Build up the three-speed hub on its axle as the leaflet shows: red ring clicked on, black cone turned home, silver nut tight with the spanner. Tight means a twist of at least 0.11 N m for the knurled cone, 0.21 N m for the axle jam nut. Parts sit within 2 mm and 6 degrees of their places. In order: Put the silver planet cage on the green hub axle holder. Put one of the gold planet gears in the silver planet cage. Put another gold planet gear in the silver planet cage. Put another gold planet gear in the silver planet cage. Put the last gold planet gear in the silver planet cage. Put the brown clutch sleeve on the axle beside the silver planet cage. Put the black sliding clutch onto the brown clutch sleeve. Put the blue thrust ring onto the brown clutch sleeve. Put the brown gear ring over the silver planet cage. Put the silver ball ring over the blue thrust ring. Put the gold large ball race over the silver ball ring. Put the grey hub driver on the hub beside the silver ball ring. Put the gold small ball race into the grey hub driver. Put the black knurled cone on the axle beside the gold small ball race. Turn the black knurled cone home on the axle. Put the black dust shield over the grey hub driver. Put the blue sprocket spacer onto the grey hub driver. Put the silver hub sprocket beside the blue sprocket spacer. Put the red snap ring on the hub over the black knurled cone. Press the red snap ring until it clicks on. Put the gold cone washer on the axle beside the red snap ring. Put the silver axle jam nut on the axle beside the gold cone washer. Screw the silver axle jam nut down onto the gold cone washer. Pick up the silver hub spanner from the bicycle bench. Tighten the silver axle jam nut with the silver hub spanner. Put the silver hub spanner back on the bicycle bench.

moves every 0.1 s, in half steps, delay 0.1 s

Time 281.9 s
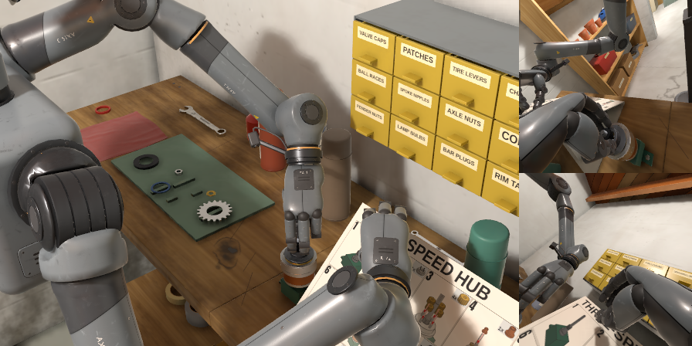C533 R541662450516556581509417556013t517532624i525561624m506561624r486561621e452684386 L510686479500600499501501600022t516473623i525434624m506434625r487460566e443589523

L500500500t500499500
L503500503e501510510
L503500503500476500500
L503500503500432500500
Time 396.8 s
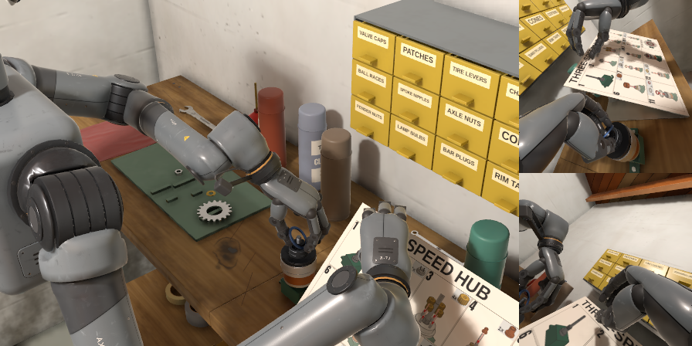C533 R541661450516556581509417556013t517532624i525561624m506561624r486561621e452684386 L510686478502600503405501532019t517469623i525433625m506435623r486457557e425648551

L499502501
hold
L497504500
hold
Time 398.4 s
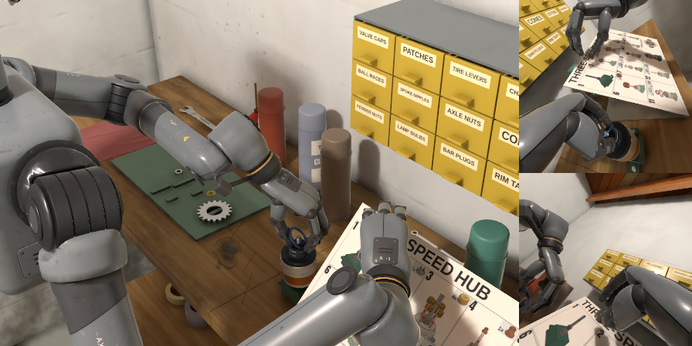C533 R541661450516556581509417555013t517532624i525561624m506561624r486561621e452684386 L510686478502600503405501532019t517469623i525433624m506435623r486457557e425648551

hold
L500500500t502495499
L500494500
L500494500
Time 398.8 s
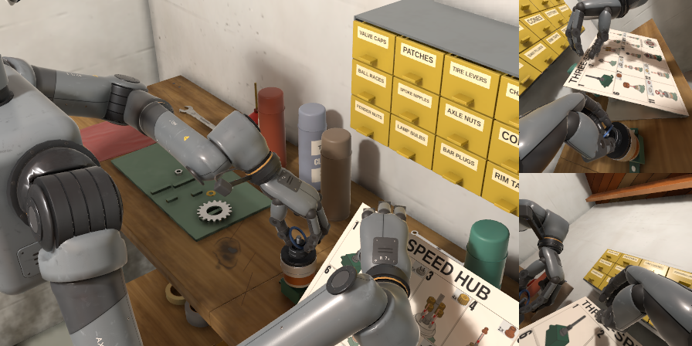C533 R541661450516556581509417556013t517532624i525561624m506561624r486561621e452685386 L510686478502600503405501532019t517469623i525433624m506435624r486457557e425648551

Lt501494499
Lt501493498
Lm500502500
hold
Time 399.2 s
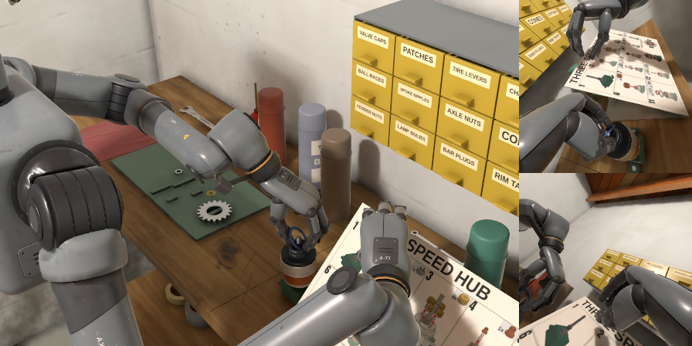C533 R541661450516556581509417556013t517532624i525561624m506561624r486561621e452685386 L510685478502600503405500532017t518468623i525435624m506435624r486457557e425648551

hold
L506500500497500511500i500502500
L510500501494500520500
L507502501496500516500
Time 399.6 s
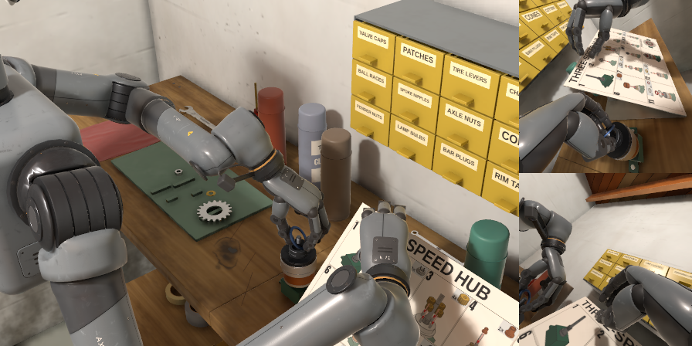C533 R540661450516556581509417556013t517532624i525561624m506561624r486561621e452685386 L510685478496600502405496532017t518469623i525435624m506436624r486457557e426647550

L504506501t500493498e506494497
Lt500494499r500501501e501494501
L503506503t500494499
L501506504i500500501
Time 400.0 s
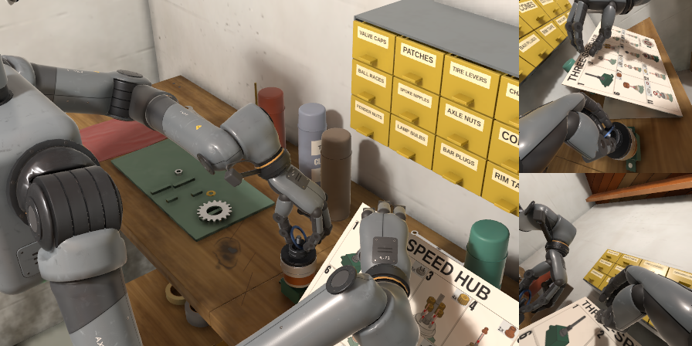C533 R540661450516556581509417556013t517532624i525561624m506561624r486561621e452684386 L511685478492600501406492532017t518470623i525436624m506436624r486457557e428645550

L500506503r500500501
L499506501
L499506499
hold
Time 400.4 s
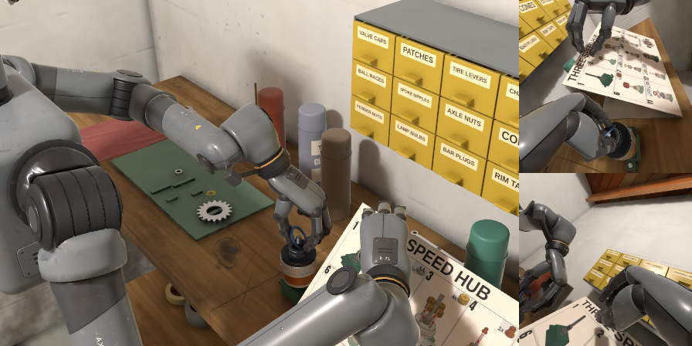C533 R540661450516556581509417555013t517532624i525561624m506561624r486561621e452684386 L511685478492600501406492532017t518469623i525435625m506436624r487458558e427645550

L501506499
L503506497
L504506499
L504506501
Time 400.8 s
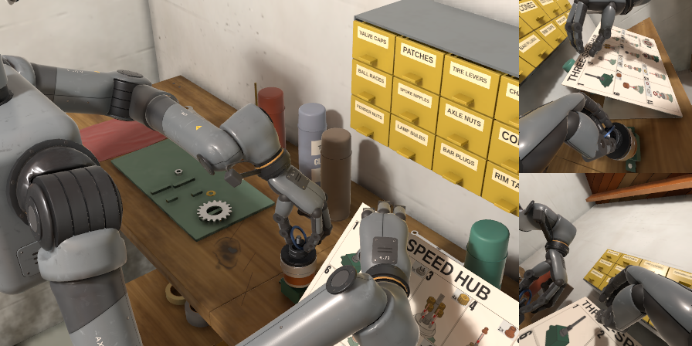C533 R540661450516556581509417556013t517532624i525561624m506561624r486561621e452684386 L511685478492600501406492532018t517470623i525435625m506436624r487458558e428645549

hold
L503506503t500494498i500501499m500499500r500501501
L501506504
L500508503t500493498
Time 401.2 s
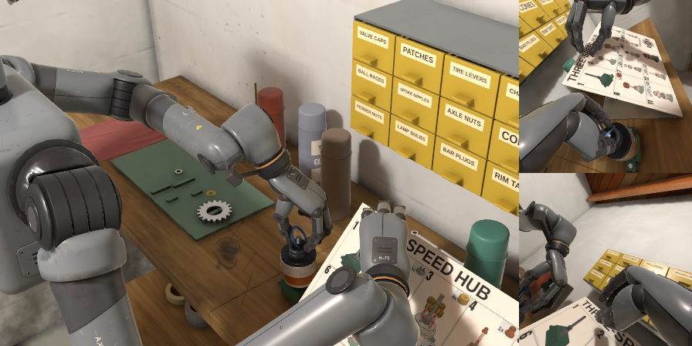C533 R540661450516556581509417555013t517532624i525561624m506561624r486561621e452684386 L511685478492600501406492532018t517470623i525436625m506436624r487458559e428645549

L501510501
hold
hold
hold
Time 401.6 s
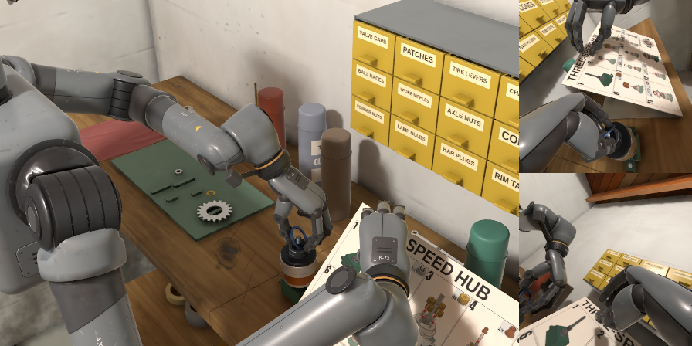C533 R540661450516556581509417556013t517532624i525561624m506561624r486561621e452684386 L511686478492600501406492532018t517470623i525435624m506436624r487458559e428645549

L501502501
L501496501
L501496501
Lm500502500
Lt500496500i500502500
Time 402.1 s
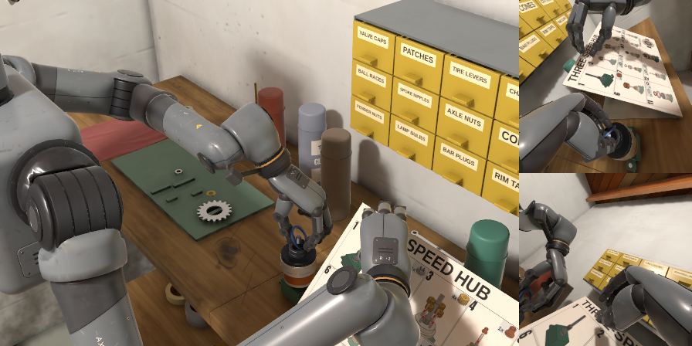C533 R541661450516556581509417556013t517532624i525561624m506561624r486561621e452684386 L511685478492600501406492532017t517469623i525436624m506435624r487458559e428645550

hold
Lt500496500
Lt500495499i500502500m500502500
hold
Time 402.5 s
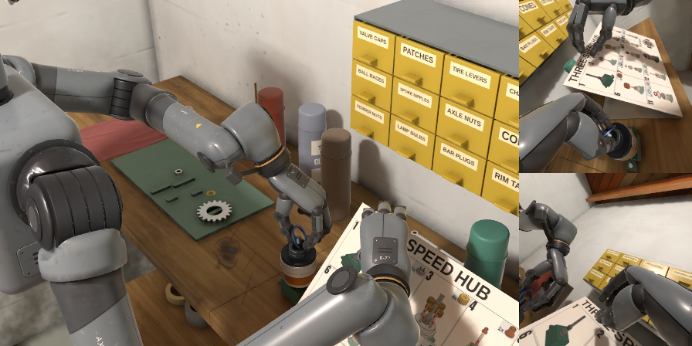C533 R541661450516556581509417556013t517532624i525561624m506561624r486561621e452684386 L511685478492600501406492532015t517468623i525437624m506437624r487458559e428645550

hold
L500502500t500496499
L500500500t500499500i500501500m500501500
Lt500501500i500499500m500499500
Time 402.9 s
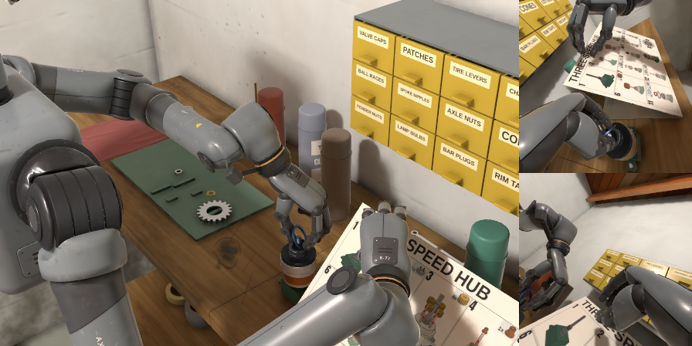C533 R541661450516556581509417556013t517532624i525561624m506561624r486561621e452684386 L511684478492600501406492532013t517467623i525437625m506437624r487458559e428645550

L500502500t500502500i500498500m500498500
L497504500t500502500i500497500m500497500
Lt500503500i500497500m500497500
Lt500507500i501494500m500494500r500500501
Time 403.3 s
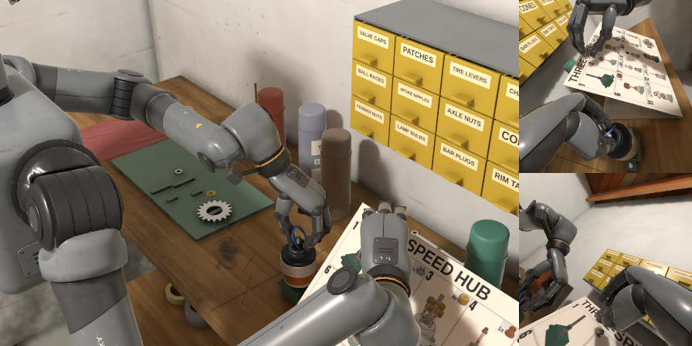C533 R541661450516556581509417555013t517532624i525561624m506561624r486561621e452684386 L511685478492600501406492532017t517469623i525436625m506436624r487458559e428645550

Lt500513500i501490500m500489500r500501504
Lt500514500i501488500m500488500r500501505
Li501491500m500491500r500501505
Lr500500504
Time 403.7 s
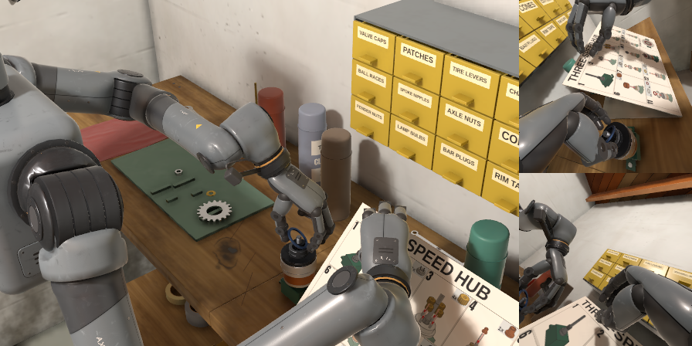C533 R541661450516556581509417556013t517532624i525561624m506561624r486561621e452684386 L511685478491600501406492532038t517480623i526426625m506426625r487459562e427645550

hold
hold
hold
hold
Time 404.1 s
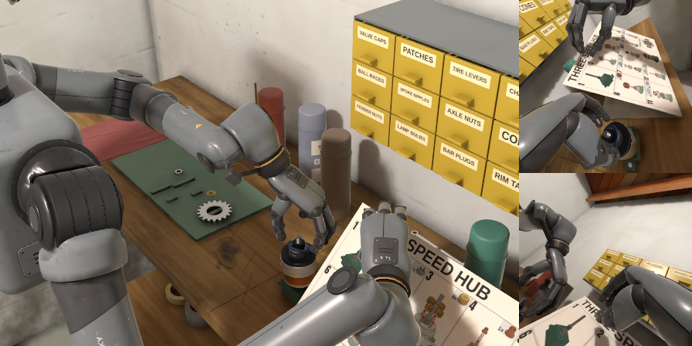C533 R541661450516556581509417556013t517532624i525561624m506561624r486561621e452684386 L511685478491600501406492532048t517485623i526421625m506421625r487459566e427645550

hold
L501500499t500502500i500498500m500498500
L504502499500498503500
L504502499501496507500
L504502501503494511500i500499500
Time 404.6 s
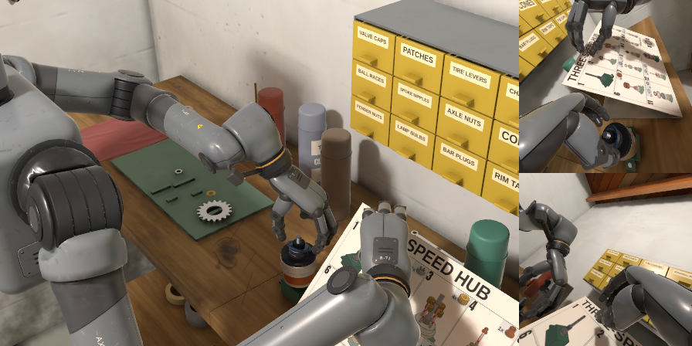C533 R541661450516556581509417556013t517532624i525561624m506561624r486561621e452684386 L511685478490599501406490531051t517487623i527420625m506420625r487459566e428645549

L503504503503492517500
L503504503504490521500
L503504503506488523500
L503504503506490520500
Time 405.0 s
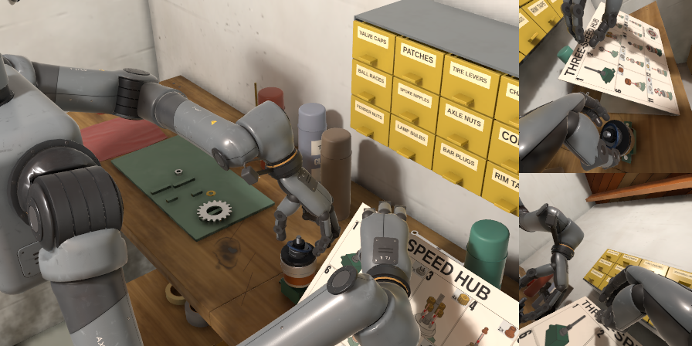C533 R541661450516556581509417556013t517532624i525561624m506561624r486561621e452684386 L511686479476597503406476524051t517487623i527419625m506419625r487459566e432642545

L503506503506492517500
L503502503504494513500
L500502503503496508500
L499504501501498504500m500499501
